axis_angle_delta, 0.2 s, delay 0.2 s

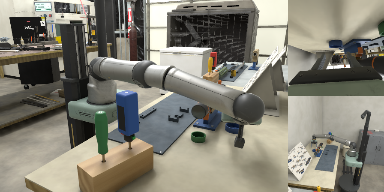R 687 -55 57, -22 84 -50, -97 -25 0, 69. Base. Camera 785 -859 378, -48 82 -30, 87 50 -2

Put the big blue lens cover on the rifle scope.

position: -0.2 0.5 -1.2; rotation: -0.79 -0.59 0.14 0.2
base: 0.0 0.0 0.0
